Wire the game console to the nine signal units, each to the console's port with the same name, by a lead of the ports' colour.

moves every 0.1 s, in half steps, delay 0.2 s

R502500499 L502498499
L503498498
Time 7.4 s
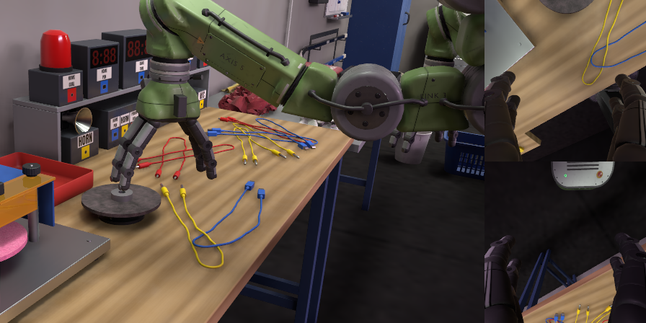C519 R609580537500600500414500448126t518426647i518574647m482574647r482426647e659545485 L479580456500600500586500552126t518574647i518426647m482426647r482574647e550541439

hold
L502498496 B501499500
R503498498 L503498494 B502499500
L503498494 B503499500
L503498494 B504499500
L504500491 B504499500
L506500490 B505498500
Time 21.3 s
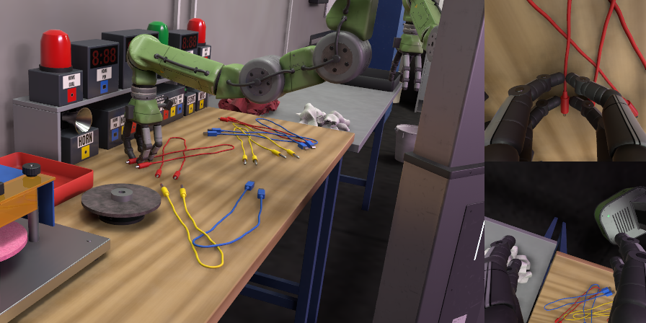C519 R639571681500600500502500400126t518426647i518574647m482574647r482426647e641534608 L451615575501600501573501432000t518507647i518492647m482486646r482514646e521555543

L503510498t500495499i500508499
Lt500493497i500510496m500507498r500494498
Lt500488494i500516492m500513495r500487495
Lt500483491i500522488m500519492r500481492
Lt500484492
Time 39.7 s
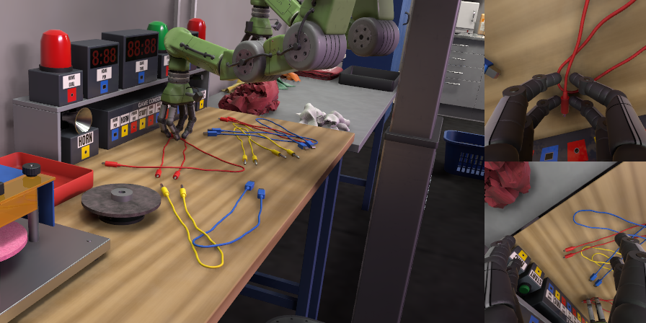C519 R522571710500600500561500421126t518426647i518574647m482574647r482426647e567535654 L467615630501600499434500425008t519511646i518487645m482488647r482513647e517550573

Lt500496498i500509497m500516493r500484493
Lt500494497i500510495m500520491r500481491
hold
hold
L501488495499492498500
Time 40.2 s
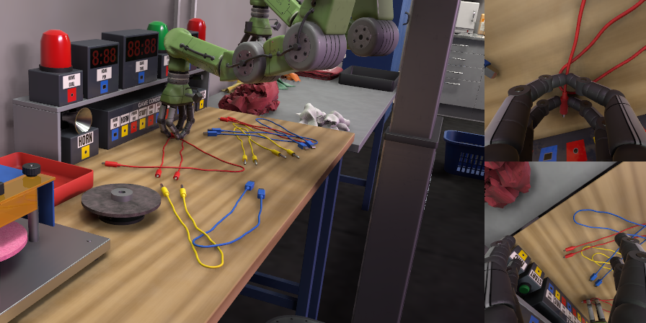C519 R522571710500600500562500421126t518426647i518574647m482574647r482426647e567535654 L466615630500600499433500425000t519507644i518496643m482488646r482510646e518551573

L501466497500480500500
L495448508502462503500
L493450516503448505500
L487478517503458505500
L484510512501478502500
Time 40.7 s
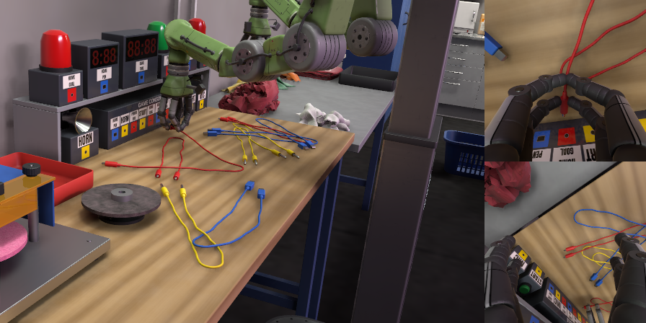C519 R521571710500600500562500421126t518426647i518574647m482574647r482426647e567535654 L464606632498600501459500409000t519507644i518496643m482488646r482511646e517549573

L490514506
L496506500
hold
hold
hold
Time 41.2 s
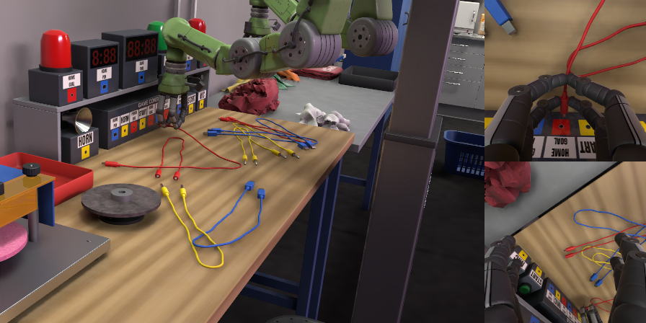C519 R521571710500600500562500421126t518426647i518574647m482574647r482426647e567535654 L462609633498600501464500407000t519507644i518496643m482488646r482511646e516549575

hold
hold
hold
L496496505500498500500
L492492510
L491492508500498500500
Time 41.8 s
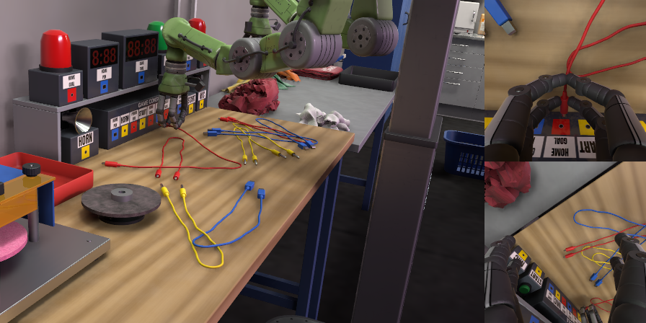C519 R521571710500600500562500421126t518426647i518574647m482574647r482426647e567535654 L462609633498600501464500407000t519507644i518496643m482488646r482511646e515548576

L491496505
L490498503
L488498503
L489498502
L491498501501500502500
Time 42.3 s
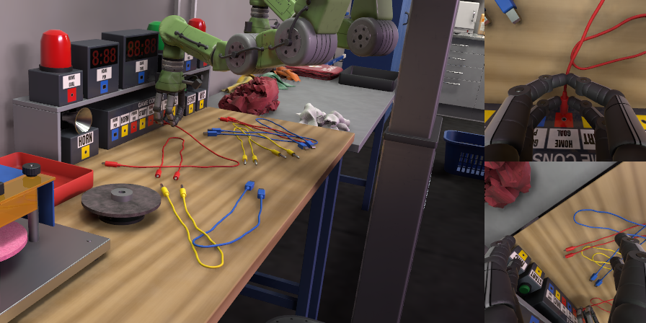C519 R521571710500600500562500421126t518426647i518574647m482574647r482426647e567535654 L459608636498600500465500406000t519507644i518496643m482488646r482511646e512546579

L497498499502500503500
L499494498504500507500
hold
hold
hold
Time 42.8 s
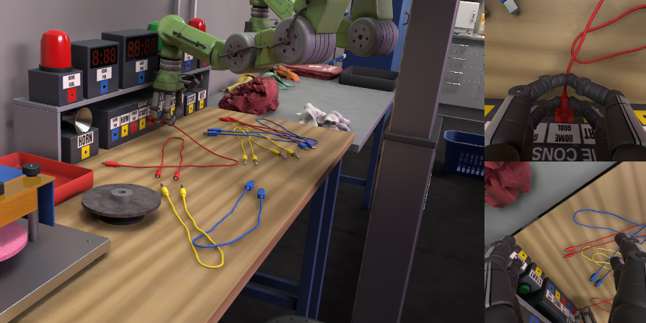C519 R521571710500600500562500421126t518426647i518574647m482574647r482426647e567535654 L458607637495600502465500406000t519507644i518496643m482488646r482510646e513547578

L499498498
Lt500490496i500514493m500524489r500476489
Lt500481489i500526483m500536478r500464477
L496498498t500475484i500533475m500543469r500457468
L493498500t500475483i500534474m500544468r500456467
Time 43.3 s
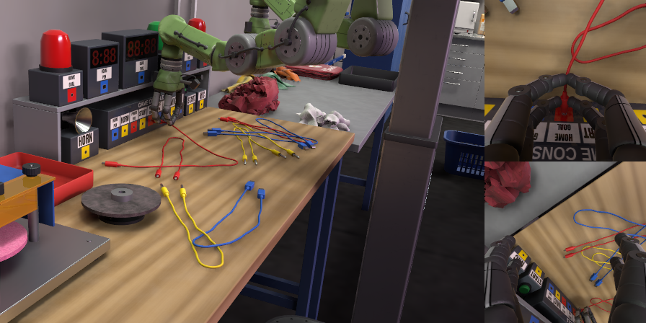C519 R521571710500600500562500421126t518426647i518574647m482574647r482426647e567535654 L458607637495600502465500406000t519506644i518496643m482489646r482510646e513547578

L489498502
L483496503
L480496505
L481496504
L485496502
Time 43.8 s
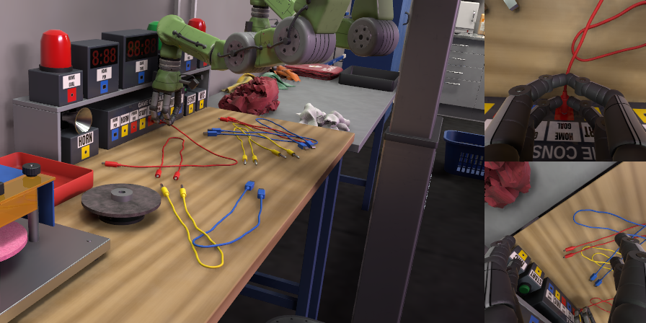C519 R522571710500600500561500421126t518426647i518574647m482574647r482426647e567535654 L456607637496600502465500406000t519506644i518496643m482490646r482510646e511546579

hold
hold
L499496498
L509496495
L509496495t500476485i500533476m500542470r500458469
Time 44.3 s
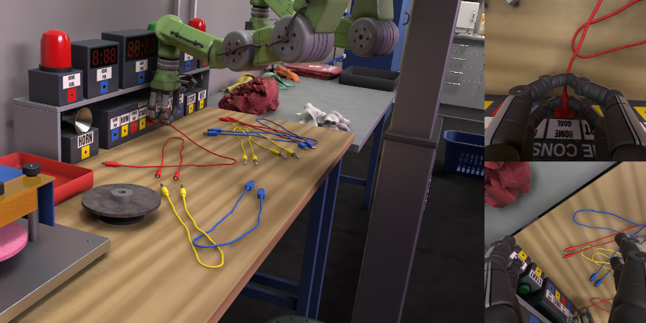C519 R522571710500600500562500421126t518426647i518574647m482574647r482426647e567535654 L456607637496600502465500406000t519506644i518496643m482490646r482510646e511546579

Lt500479487i500530479m500538474r500462473
L505500497t500486491i500521487m500528482r500472482
L503500498t500501499i500501499m500507495r500493495
L505496497t500512502i500486503m500491500r500510500
L507496496t500513503i500484504m500488501r500512501
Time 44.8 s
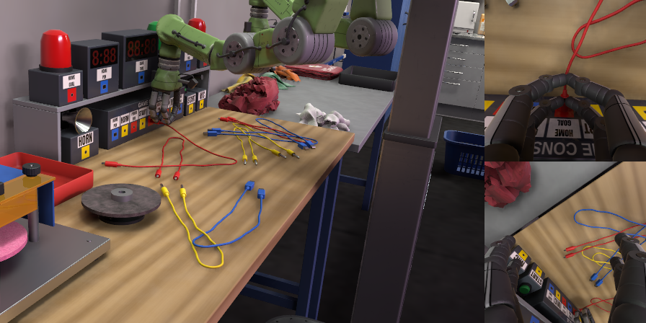C519 R521571710500600500562500421126t518426647i518574647m482574647r482426647e567535653 L456607637494600502465500406000t519507644i518496643m482491645r482508646e512546579

L504500495m500486503r500515503
L501502497m500493502r500508502
L499502498r500502500
hold
L499498498m500501500
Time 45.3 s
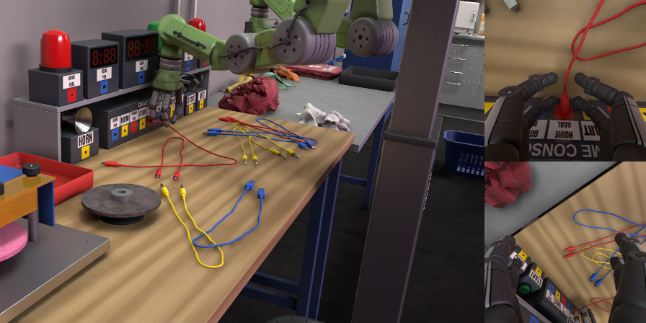C519 R521571710500600500562500421126t518426647i518574647m482574647r482426647e567535654 L457607637495600502465500406023t519520647i518481647m482480647r482521647e512547579

L499498498
L501494497
L506492494
L520486491
L536480486
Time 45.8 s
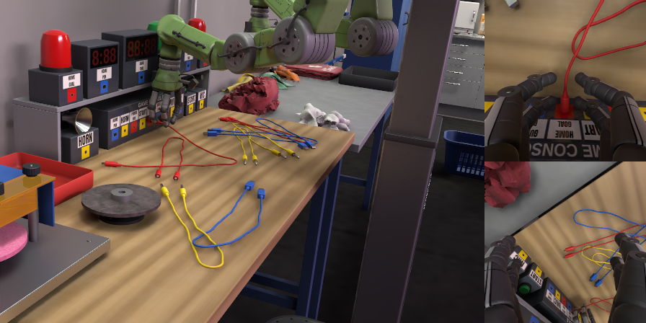C519 R521571710500600500562500421126t518426647i518574647m482574647r482426647e567535654 L457606637495600502465500406023t519520647i518481647m482481647r482520646e512546578

L554462477
L565444473
L562430475
L547428481
L529442490
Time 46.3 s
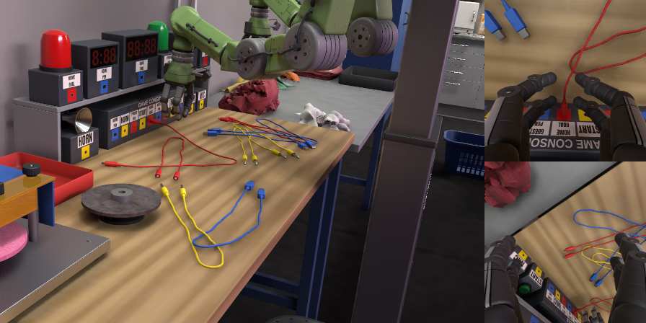C519 R521571710500600500562500421126t518426647i518574647m482574647r482426647e567535654 L469597632494600503465501406023t519520647i518481647m482481647r482520646e522548571

L513460495
L505480497
L501492497
hold
hold
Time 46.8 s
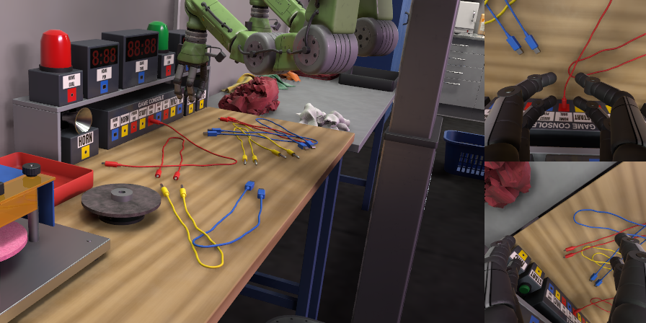C519 R521571710500600500562500421126t518426647i518574647m482574647r482426647e567535654 L474586630495600502465500406023t519520647i518481647m482481647r482520646e524544571

B500499500
B498492500
B495479500
B491465500
B489458500
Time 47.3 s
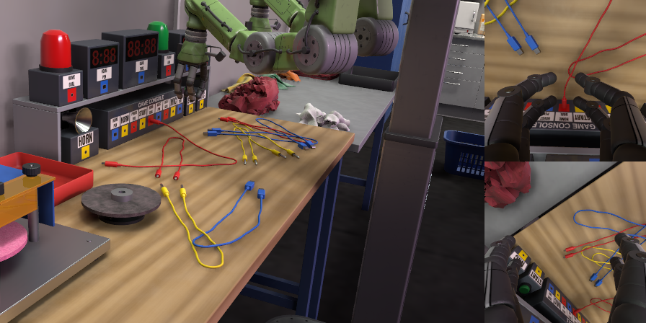C519 R522571711501600500562500421126t518426647i518574647m482574647r482426647e569535657 L475586631495600503465501406023t519520647i518481647m482481647r482520646e526544574

B490458500
B492465500
B495478500
hold
hold
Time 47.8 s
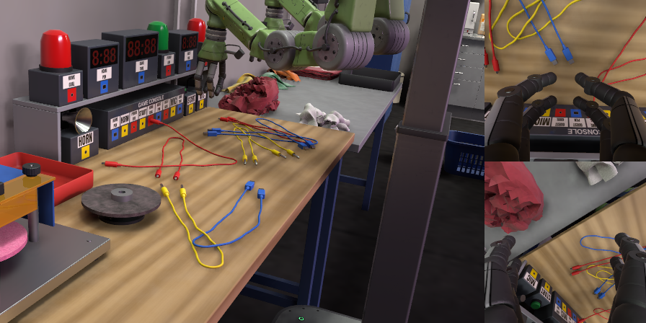C519 R537572732500600499561499421126t518426647i518574647m482574647r482426647e581535673 L489585652494600501465499406023t519520647i518481647m482481647r482520646e537544590

hold
hold
L511498510498500501500
hold
L505498504
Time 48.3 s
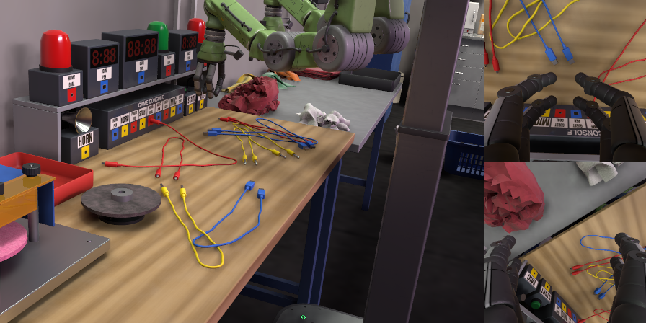C519 R534571728501600500562500421126t518426647i518574647m482574647r482426647e580535672 L487586648495600503465501406023t519520647i518481647m482481647r482520646e537544590

hold
hold
hold
L496500477
L492504456
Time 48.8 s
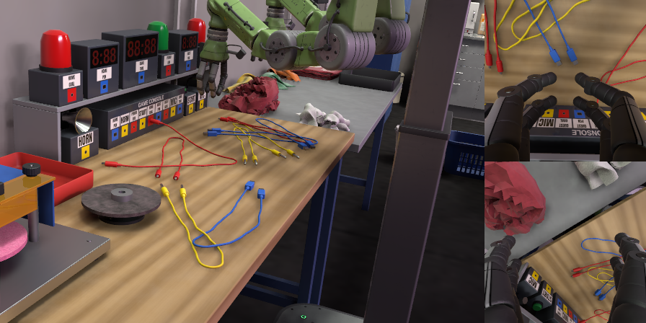C519 R535571729500600500562500421126t518426647i518574647m482574647r482426647e581535673 L488586649495600502465500406023t519520647i518481647m482481647r482520646e537544590

L485508423500502500500
L477512395500504500500
L474514381499512498500
L474514378499522498500
R501498497 L476514382497526499500
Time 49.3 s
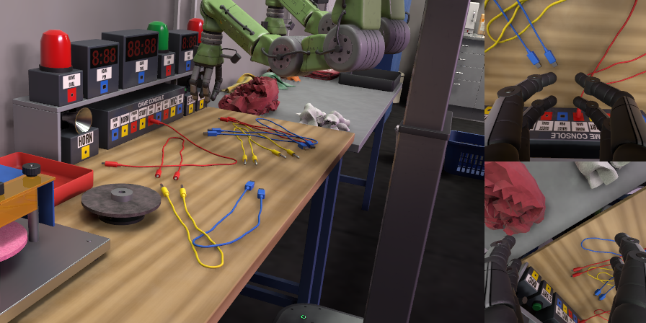C519 R535571730500600500562500421126t518426647i518574647m482574647r482426647e581535673 L483588631495600502463500407023t519520647i518481647m482481647r482520646e541548577

L477516383497526499500
L477516383496526498500
Re498502501 L478516381496526498500e515490466
L479516382497526499500
L481516381497526499500
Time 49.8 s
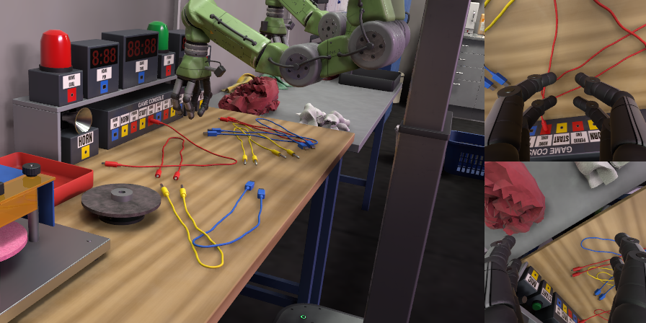C519 R535571729500600500562500421126t518426647i518574647m482574647r482426647e581535673 L476592600497600503442500419023t519520647i518481647m482481647r482520646e546548565

L483518380496526498500e501508478
L484516382497526499500
L485518384497526499500
L486518383497526499500
L490518381496526500500
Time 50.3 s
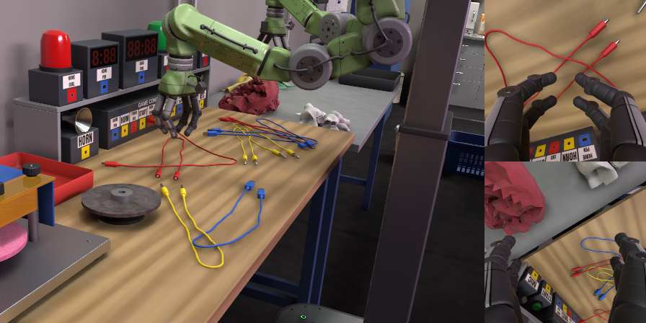C519 R535571729500600500562500421126t518426647i518574647m482574647r482426647e580535673 L470597568499600502424501435023t519520647i518481647m482481647r482520646e546548558

L495518382495526499500
L500522382495526499500
L505522383496524500500
L518524389497518499500
L528524402497512499500
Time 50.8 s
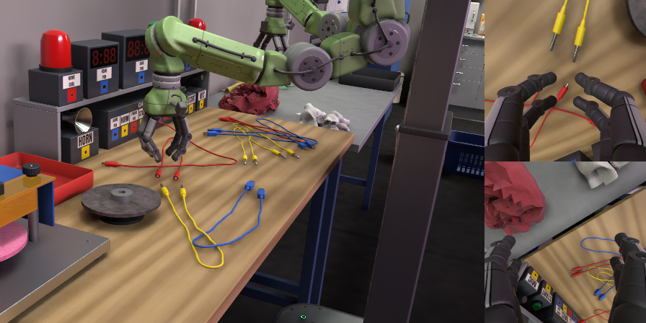C519 R535571729500600500562500421126t518426647i518574647m482574647r482426647e581535673 L468603533501600500410501457023t519520647i518481647m482481647r482520646e542548552

L532520432
L530514464498502501500
L518506487
hold
hold
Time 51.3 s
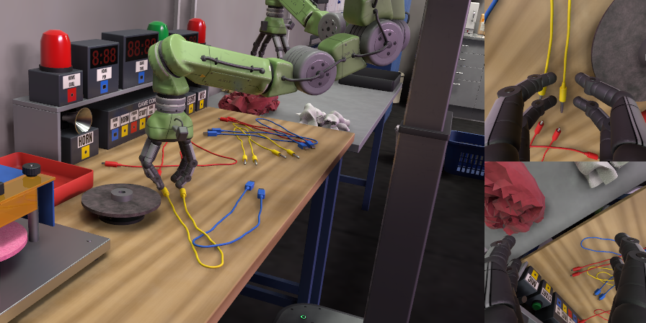C519 R535571729500600500562500421126t518426647i518574647m482574647r482426647e580535673 L475608517501600499407501462023t519520647i518481647m482481647r482520646e545549549

hold
L502500499
hold
L503500501
hold
hold
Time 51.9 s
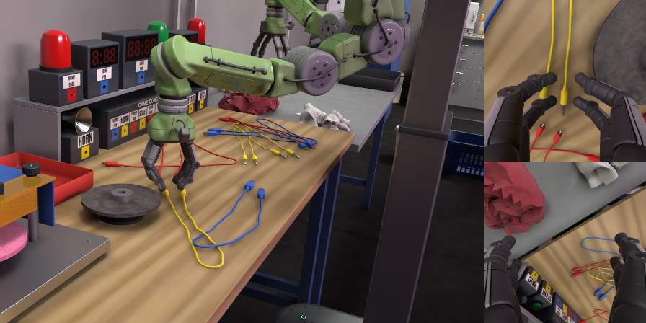C519 R535571729500600500562500421126t518426647i518574647m482574647r482426647e580535673 L475608518501600499407500462023t519520647i518481647m482481647r482520646e545549549

L503500501
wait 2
L500514504500498500500t500498499i500502499m500503499r500499500
L501528509498496501500t500494498i500508497m500508497r500493498
L501528506498496501500t500495500i500505500m500505500r500496500
L502522503m500503501r500496501
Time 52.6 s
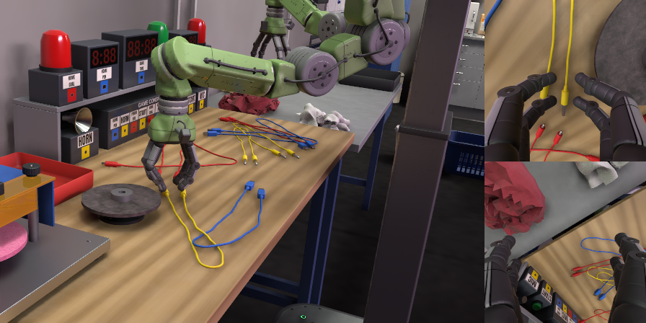C519 R535571729500600500562500421126t518426647i518574647m482574647r482426647e580535673 L475610519501600499408501461022t519519646i518481646m482482646r482519646e545550550

L501518502t500497501i500501501m500502501r500498501
L502516499t500496500i500503500m500503500r500496500e500500500
L502510499t500498499i500503499m500503499r500497499
L504510500t500494498i500509497m500510497r500491497
Lt500491496i500515494m500516494r500485494
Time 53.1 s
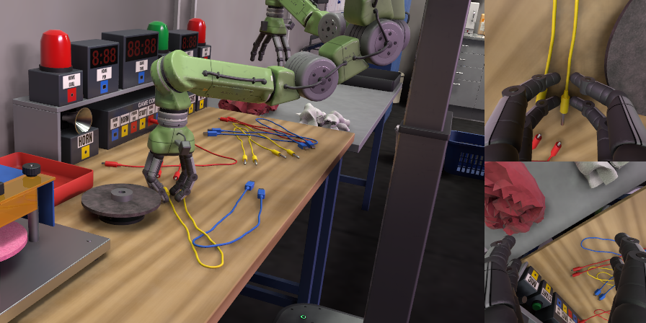C519 R535571729500600500562500421126t518426647i518574647m482574647r482426647e580535673 L475615519500600498408500460008t519512646i518488646m482487646r482514646e545551550

Lt500490495i500516493m500518492r500482492
Lt500492497m500518493
L502506499t500492497r500483493
L501488502
L497466506499496498500i500511495r500483493
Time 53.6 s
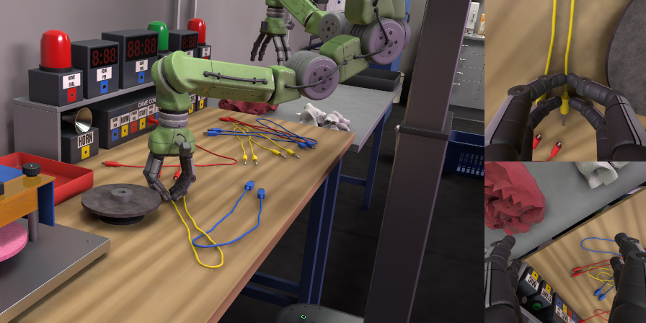C519 R535571729500600500562500421126t518426647i518574647m482574647r482426647e580535673 L475615519500600499408500460000t519508645i518495644m482489645r482512645e545551550

L481444527500482500500t500492496m500518492r500482493
L468436552500466500500r500482492
L454450571500456500500i500512494
L445472579500450500500
L438492581500448500500
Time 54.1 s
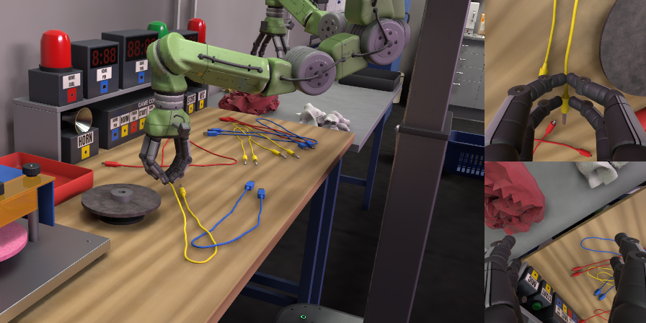C519 R535571729500600500562500421126t518426647i518574647m482574647r482426647e580535673 L469604527501600498417500444000t519507645i518495644m482489646r482512646e541548551

L436506580503446501500
L436516577503446501500
L434520574501448502500
L433526568501458502500t500491496
L436530557501470502500
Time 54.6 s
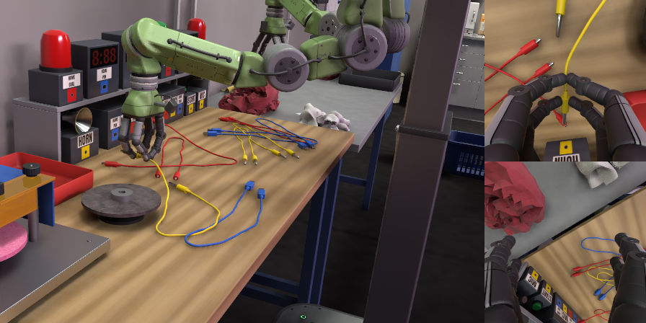C519 R535571729500600500562500421126t518426647i518574647m482574647r482426647e581535673 L451605552502600499457500410000t519507645i518495644m482489646r482512646e526549556

L450528537501484502500
L467520519r500481492
L485510506
hold
Lm500519492
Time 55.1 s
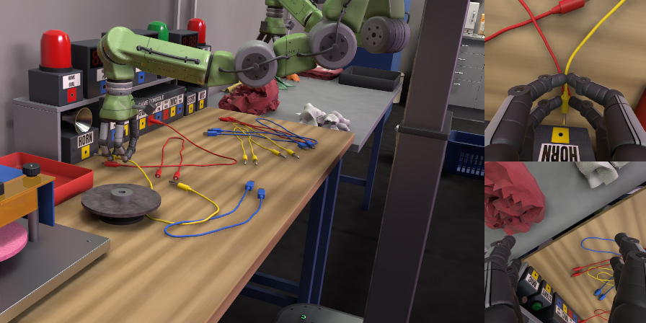C519 R535571729500600500562500421126t518426647i518574647m482574647r482426647e581535673 L439611561503600499471500404000t519507645i518495644m482489646r482512646e515549559

hold
hold
Lm500519491
hold
hold
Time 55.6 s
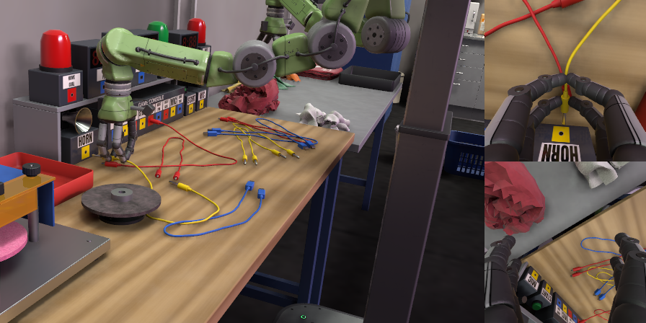C519 R535571729500600500562500421126t518426647i518574647m482574647r482426647e581535673 L439611561502600499470500405000t519507645i518495644m482489647r482512646e515549559

L490496503501506502500
L478496506502510503500
L479496508
L485498506501502502500
L487498505
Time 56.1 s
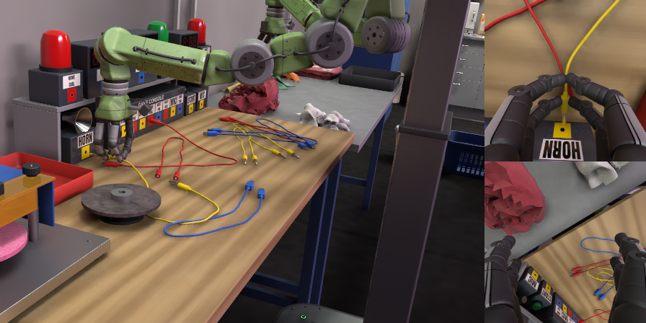C519 R535571729500600500562500421126t518426647i518574647m482574647r482426647e581535673 L436611562501600500466500406000t519507645i518495644m482489647r482512646e512548559

L487498505
L490498503500500504500
L494500501502500508500
L498500501503500510500
L498498501503500510500
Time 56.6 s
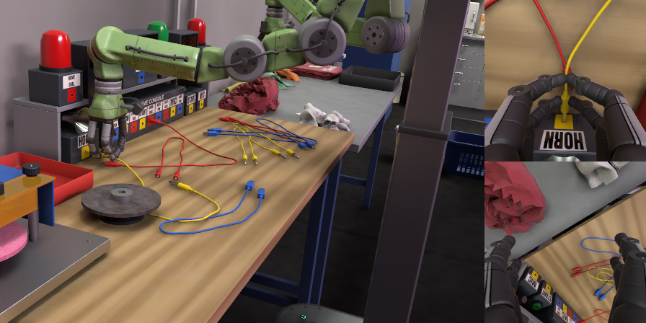C519 R535571729500600500562500421126t518426647i518574647m482574647r482426647e581535673 L432611564499600500466500406000t519507645i518495644m482489647r482512646e510547559

hold
hold
hold
L492498502t500489495i500516492m500523489r500478489
L486498504t500483491i500524486m500531482r500470483
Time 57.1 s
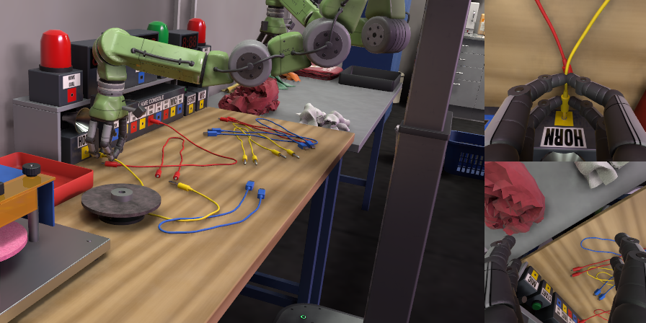C519 R535571729500600500562500421126t518426647i518574647m482574647r482426647e581535673 L431611564494600502466500406000t519507645i518495644m482489647r482512646e512549559

L482496506t500482490i500525485m500532481r500469482
L482496506r500468482
L481494507t500483490i500524485m500532481
L477494509
L471492510
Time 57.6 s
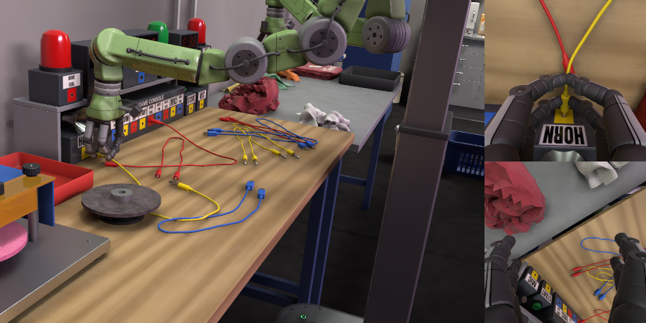C519 R535571729500600500562500421126t518426647i518574647m482574647r482426647e581535673 L429612564495600502466500406000t519506645i518496644m482490646r482511646e509547560

L471492510
L481494507t499482490
hold
hold
hold
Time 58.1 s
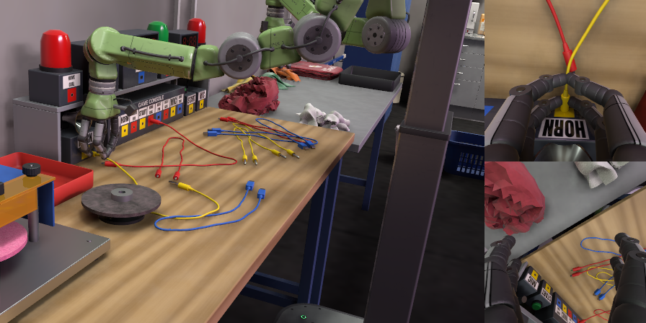C519 R535571729500600500562500421126t518426647i518574647m482574647r482426647e580535673 L427611566495600502466500406000t519506645i518496644m482490646r482511646e506546560

L496496500
L507498496
L507498496
hold
L504498500t500489493i500515491m500523487r500477488
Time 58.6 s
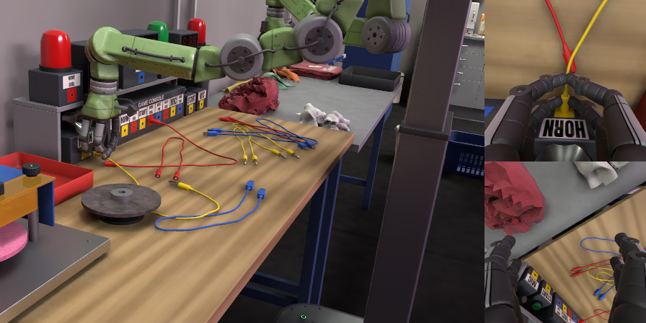C519 R535571730500600500561500421126t518426647i518574647m482574647r482426647e580535673 L427612566494600502466500406000t519506645i518496644m482490646r482511646e508547560

L502498499t500503499i500498499m500505496r500494496
L502494499t500512501i500486503m500492500r500507500
L506494499t499514502i500483503m500491500r500509500
Li500486503m500490501r500510501
L504502500t500504501m500495501r500505501
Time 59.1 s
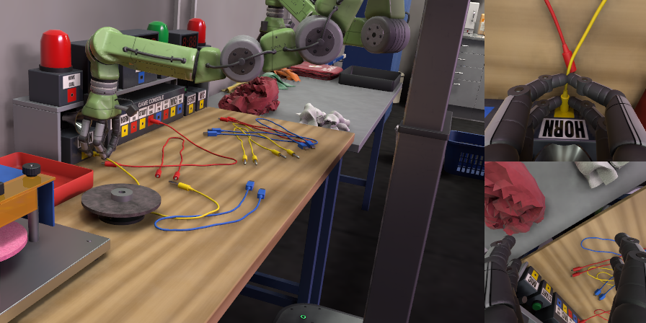C519 R535571729500600500561500421126t518426647i518574647m482574647r482426647e581535673 L427611565494600502466500406006t519513645i518490644m482487646r482513645e509547560

L500502500
hold
L500498500m500501500
L500498500
L502496499
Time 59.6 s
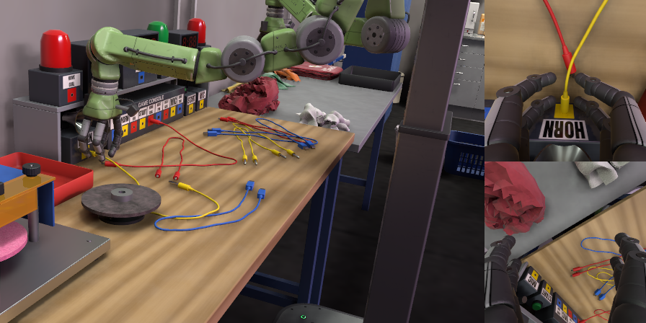C519 R535571729500600500562500421126t518426647i518574647m482574647r482426647e581535673 L427611565494600502466500406024t519520647i518480646m482480647r482520647e509547560

L508492498
L521484492500498500500
L535478489499492498500
L555468486498476492500
L571462486497460488500
